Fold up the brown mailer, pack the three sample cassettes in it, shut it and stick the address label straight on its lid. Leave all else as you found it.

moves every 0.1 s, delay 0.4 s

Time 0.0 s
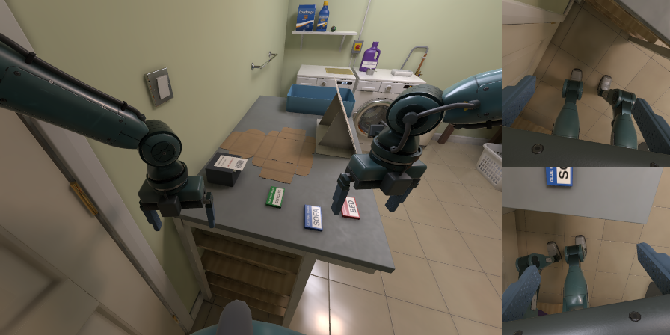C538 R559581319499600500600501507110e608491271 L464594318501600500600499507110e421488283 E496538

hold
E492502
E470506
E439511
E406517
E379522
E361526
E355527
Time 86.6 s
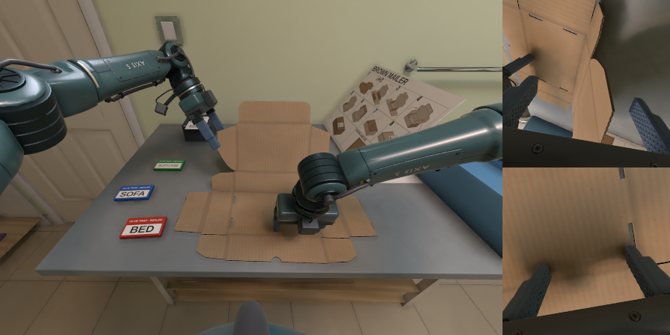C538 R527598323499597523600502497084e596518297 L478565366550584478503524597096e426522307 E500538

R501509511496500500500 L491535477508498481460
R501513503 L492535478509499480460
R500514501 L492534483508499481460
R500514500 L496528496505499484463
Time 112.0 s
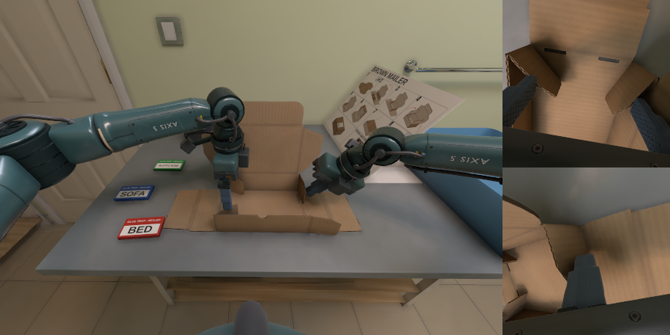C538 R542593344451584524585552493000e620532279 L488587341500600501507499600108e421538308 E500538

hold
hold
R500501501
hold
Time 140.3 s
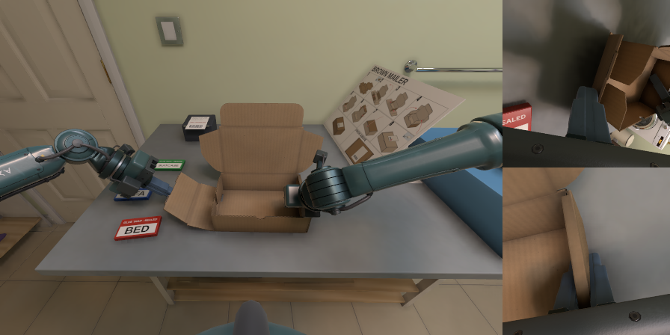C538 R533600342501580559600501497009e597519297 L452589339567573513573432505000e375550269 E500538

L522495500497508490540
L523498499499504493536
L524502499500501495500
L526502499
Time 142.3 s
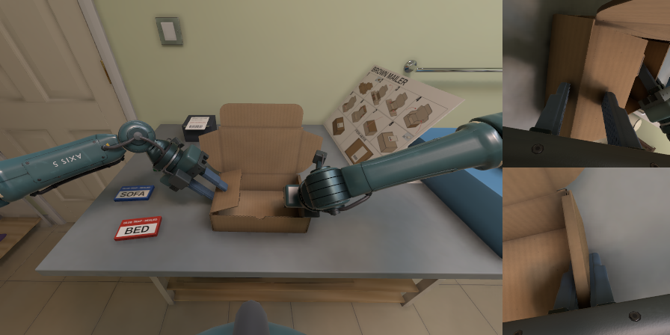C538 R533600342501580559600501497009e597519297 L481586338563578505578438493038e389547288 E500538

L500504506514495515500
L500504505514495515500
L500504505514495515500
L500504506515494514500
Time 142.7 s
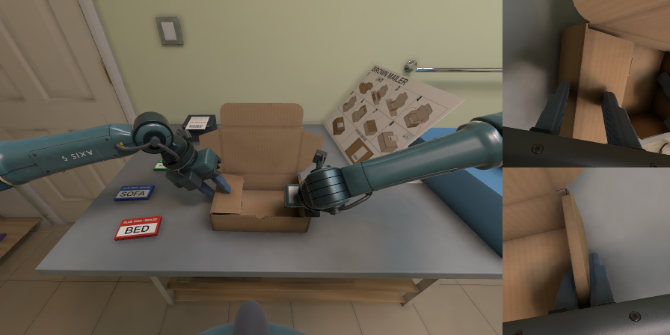C538 R533600342501580559600501497009e597519297 L482587340540589524592462488038e393540293 E500538

L500507506514493514500
L500510506512492513500
L499519503506494509500
L498525501500497505500
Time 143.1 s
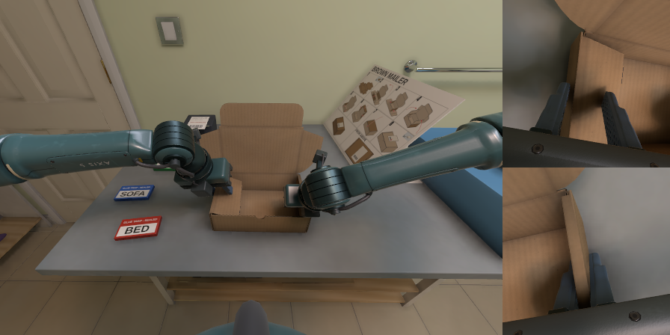C538 R533600342501580559600501497009e597519297 L482588342517587546598485490038e400536298 E500538

L498520500
L499508500
hold
hold
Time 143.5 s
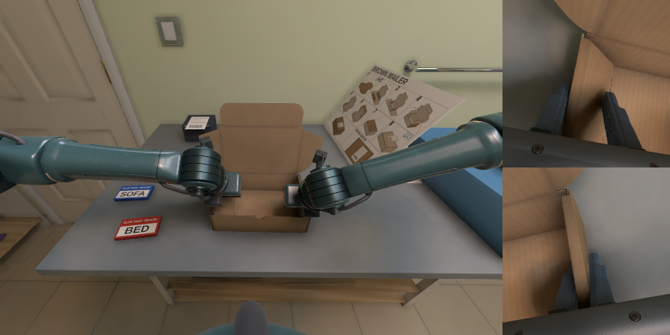C538 R533600342501580559600501497009e597519297 L482595343502583556600500498038e408538303 E500538

L497502500500500500462
L495503500500501500500
L494502501
L495501501
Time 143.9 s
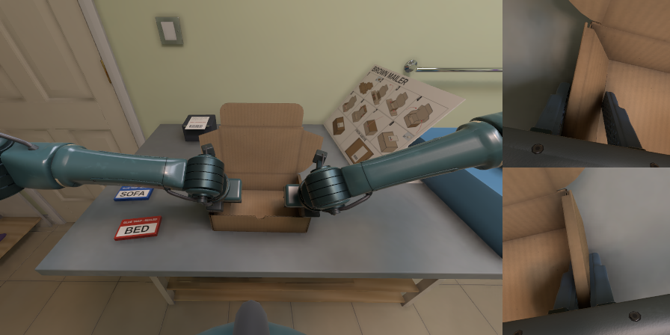C538 R533600342501580559600501497009e597519297 L482597343501583556600500498038e408539303 E500538

L496501500
L499502500
hold
hold
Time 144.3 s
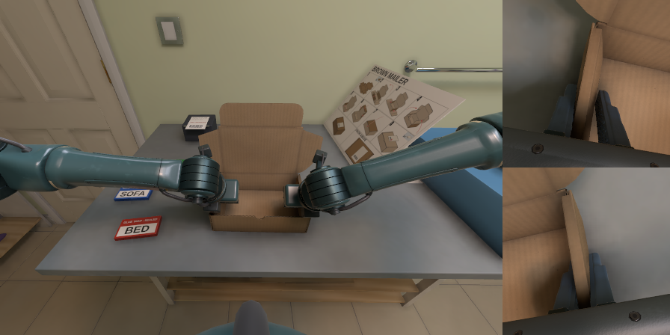C538 R533600342501580559600501497009e597519297 L479597343502583556600499498013e405539301 E500538

L501501500
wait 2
L501503500501501500508
L501506500502501500500
L501509500503500500500
L501512500503500500508
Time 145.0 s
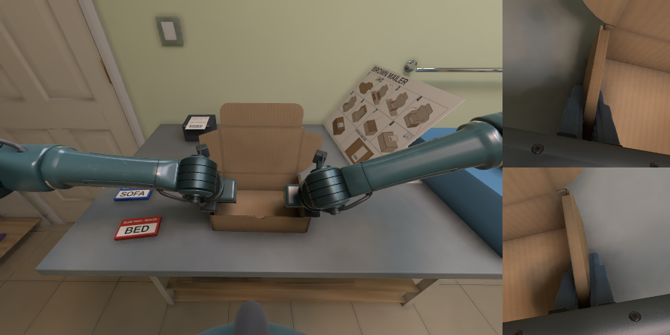C538 R533600342501580559600501497009e597519297 L479597343501583556600500498009e405539301 E500538

L501514500502501500500
L501513500502501500500
L501511500502501500500
hold
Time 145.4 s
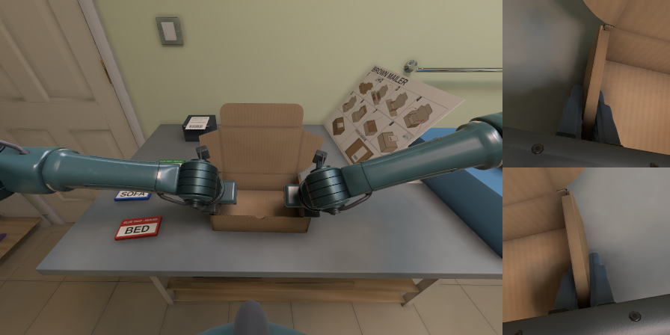C538 R533600342501580559600501497009e597519297 L479598344501581559600500498010e405540301 E500538

L501511499
hold
L501510499501501500540
R500502501500500500500 L501505500500500500540
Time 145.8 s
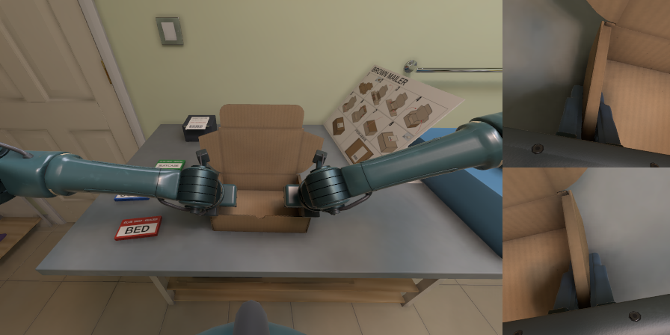C538 R533600342501580559600501497009e597519297 L479599344501580561600500498010e405541301 E500538

R501501501 L501501500500500500540
L501499501502500500540
L501496501502500500540
L500478501501500500540
L499459500500500500500
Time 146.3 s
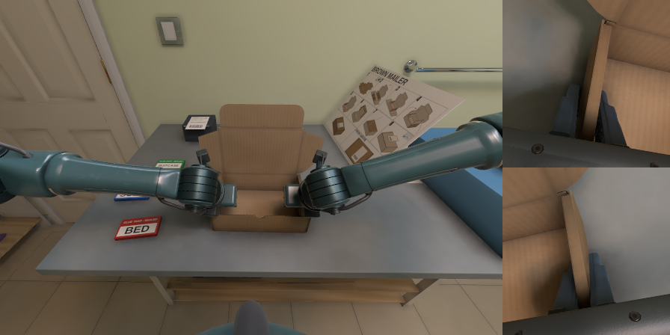C538 R533600342501580559600501497009e597519297 L479599343501581559600500498026e405541301 E500538

L496455494496499500500
L491462487491496499500
L483478482491487497500
R500500501 L476494479492478494500e488493491
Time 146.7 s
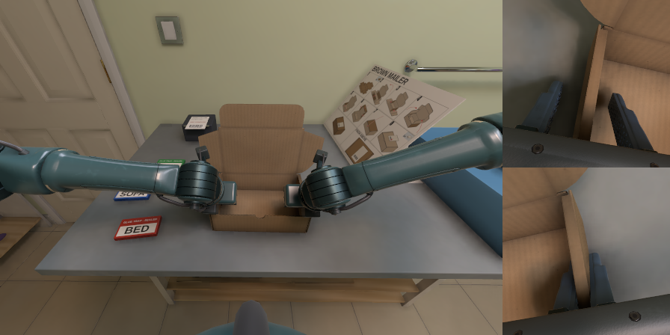C538 R533600342501580559600501497009e598519297 L479592343502580560600500498062e404536300 E500538

R500494502 L473501478493474493500
R500488506 L471503478493473493500
R498490519 L472504478493473493500
R496496532 L473503477494472494500
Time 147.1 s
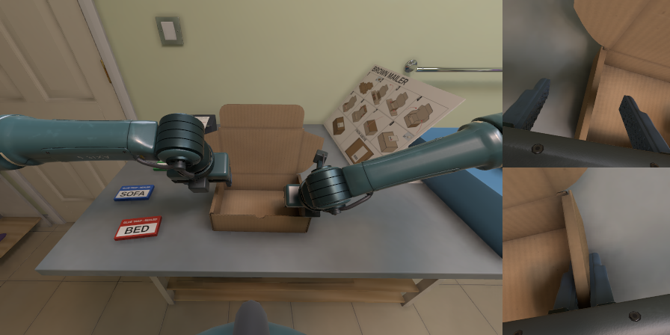C538 R533600342501580559600501497009e598519297 L473579337497586550599497511080e400529297 E500538

R496500538499499501500 L474503478494473494500
R496500540 L474503478493473493500
R495499540e484503509 L474503477493473492500
R495500540501499500500e481503510 L475503478493473492500
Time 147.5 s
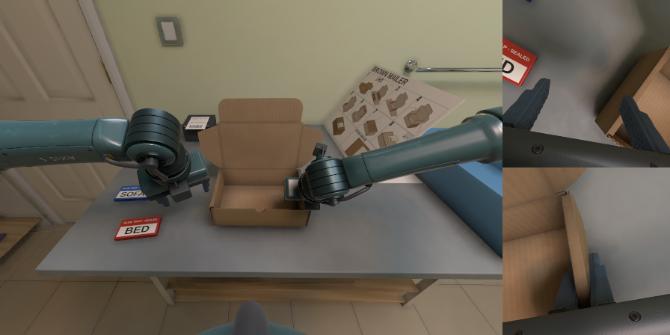C538 R533597348501581559600501497009e596518298 L461580327489592538585489551080e392531291 E500538

R496500539 L475503479493473493500
R496502535 L476503479493473493500
R497507521 L477503478493474492500
R499511509 L477502478493473492500
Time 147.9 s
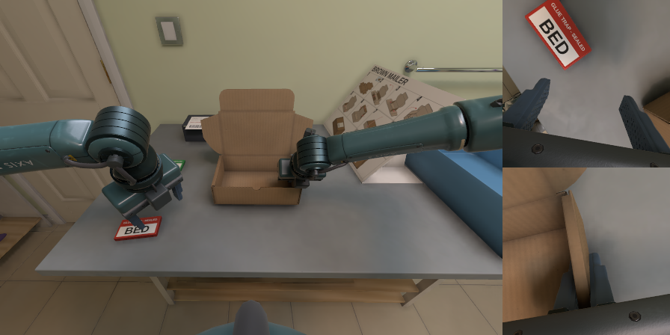C538 R531597366500581558600501498009e589519301 L449581317487596523555488582080e383533282 E500538

R500508502 L477502479494473492500
L479502481494475493500
L487501488496485496500
hold
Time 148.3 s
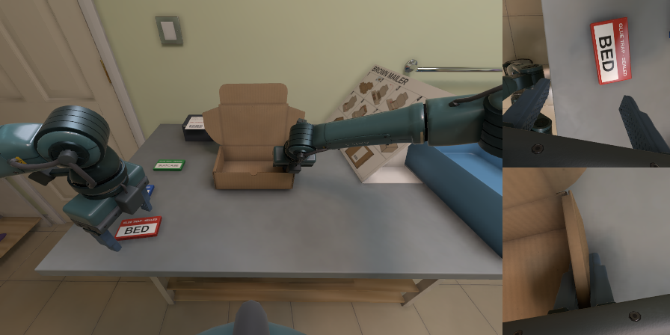C538 R530599378500581559600501498009e584524304 L438582307492599508516493599080e374536269 E500538

L500500500499500500500
hold
L500501500500500500500
R500502500499499500531
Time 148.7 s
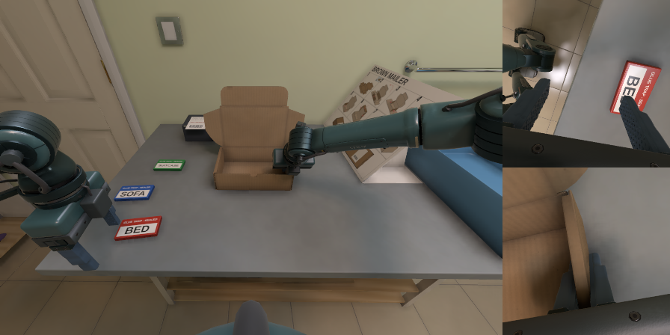C538 R530600379500580559600501498009e584524305 L431583301500600500486500599080e370537259 E500538

hold
hold
R500501500
hold
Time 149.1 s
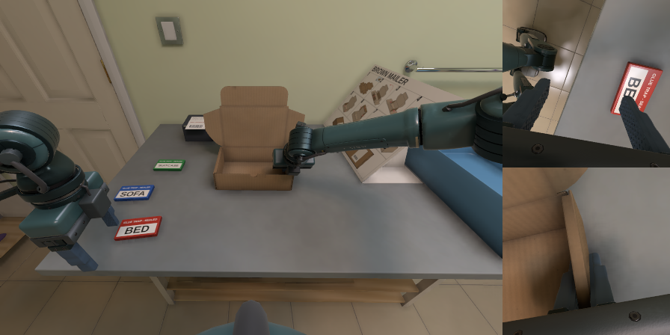C538 R530600379500580559600502499009e584524305 L431583301500600499486501599080e370537259 E500538

hold
hold
hold
R500498500
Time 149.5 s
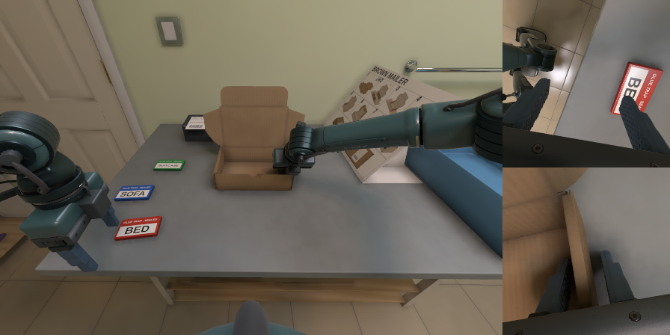C538 R530600379499581559600502499040e584524305 L431583301500600499486501599080e370537259 E500538

R500479500
R500457500500501500500
R502450495495502500500
R504457489490505501500
R507468491489514506500
R508478495489523511500
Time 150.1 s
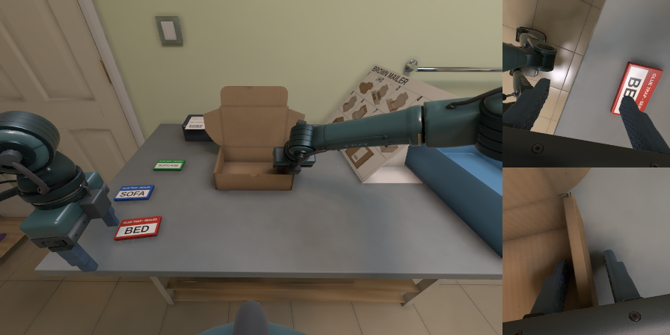C538 R530594379499581559600502499040e585519303 L431583300500600499486501599080e370537259 E500538

R508482496490527514500
R508482496490528514500
R508481497489527514500
R507482497489526514500e498495499
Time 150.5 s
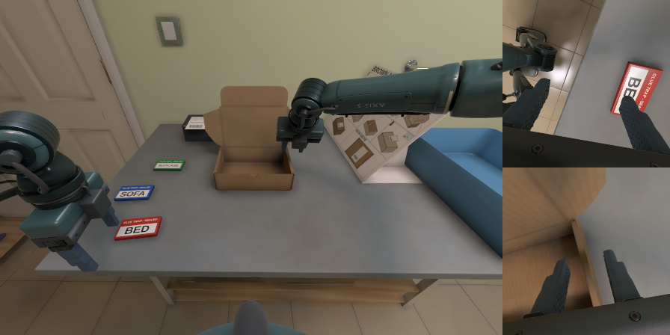C538 R532576375502588547598507483040e586513300 L431583301500600499486501599080e370537259 E500538

R507482496489526514500
R507480496488525515500 L500500500
R507480497487524516500
R506480497487524516500
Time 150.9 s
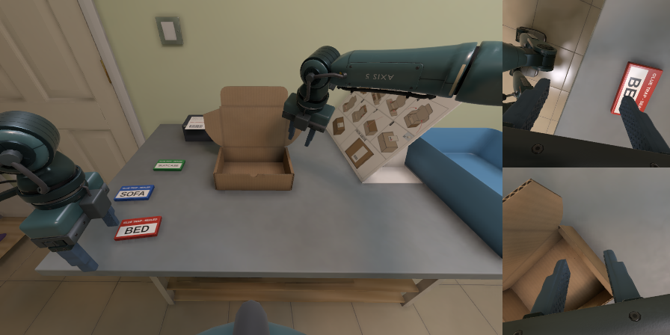C538 R536568374498595531579520442040e586511300 L431583301500600499486501599080e370537259 E500538

R505479497487524517500
R505478497486523517500
R506478497486522517500
R505479498487521516500
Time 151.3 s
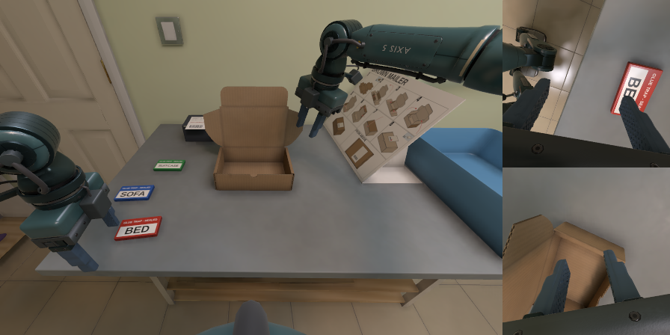C538 R539559372484597515546521413040e587512300 L431583301500600499486501599080e370537259 E500538

R503487499493513510500
hold
hold
R500500500500500500500
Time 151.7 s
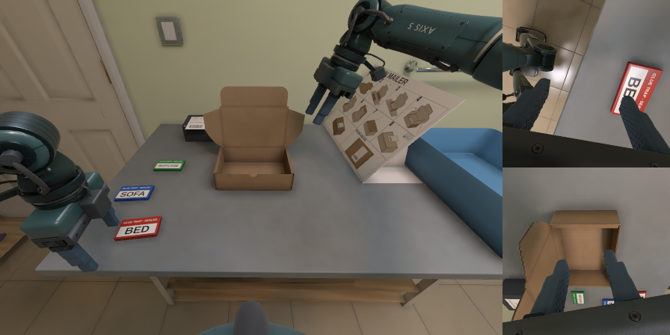C538 R542549371462592504507508401040e588513299 L431583301500600499486501599080e370537259 E500538

hold
hold
hold
L500499499
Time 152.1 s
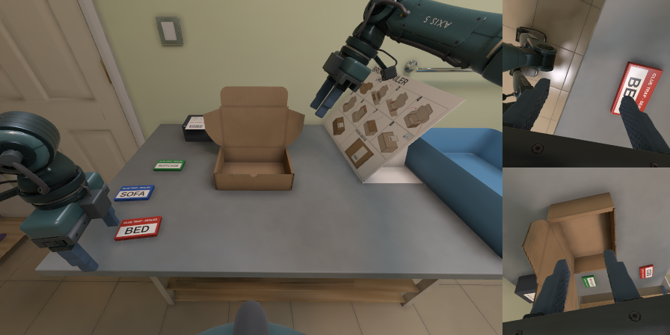C538 R542547371456590504499504400040e589513299 L431583301500600499486501599080e370537259 E500538

hold
R500500499 L499499499
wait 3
B504500500
B515500499
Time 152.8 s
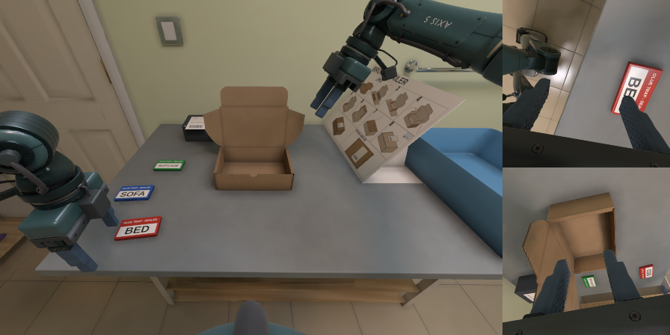C538 R542547371456590504500504400040e590513299 L431583300500600499486501599080e370537258 E500538

B530500499
B540500499
B541500498
B531500498
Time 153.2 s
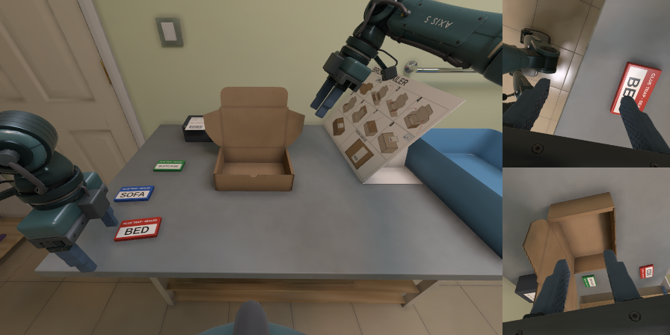C537 R542547371456590504500504400040e590513300 L431583300500600500486500599080e370537259 E500538

B515500499
hold
hold
hold
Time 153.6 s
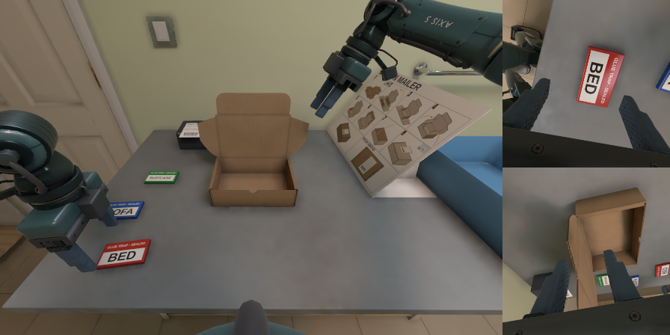C538 R542548370456590503499504400040e589513298 L431583300500600499486501599080e370537258 E500538

hold
hold
hold
L501522504
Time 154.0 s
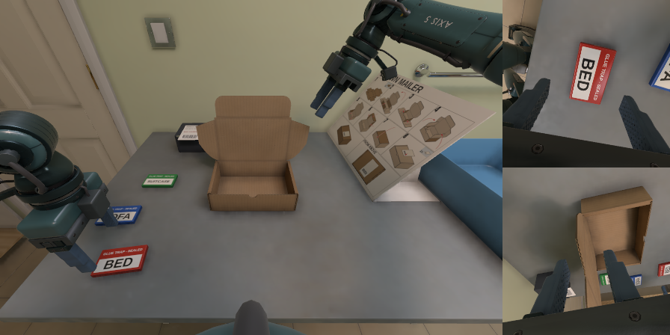C538 R542547371456590504500504400040e589513299 L431583300500600499486501599080e370537258 E500538

L502542507501500500500
L501543504
L501533501
L501518500
L500506500
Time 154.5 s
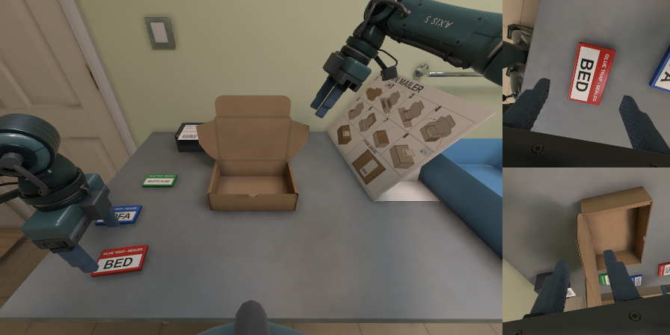C538 R542547371456590504499504400040e589513299 L431589301500600499486501599080e370540259 E500538

hold
hold
L500499500500500500460
L500499500500500500460
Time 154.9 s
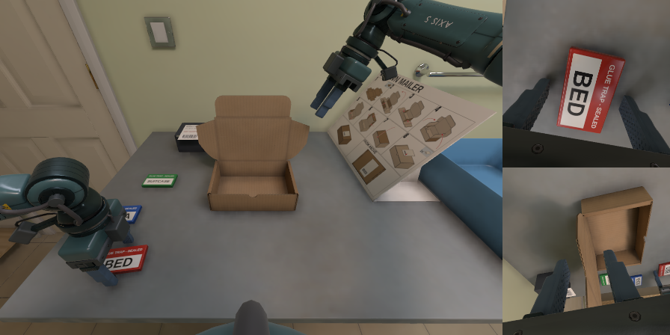C538 R542547371456590504499504400040e590513299 L432601302500600500486500599080e370542259 E500538

L500500500500500500460
L500496500500500500460
L501477501500499500460
L502458502500500500490
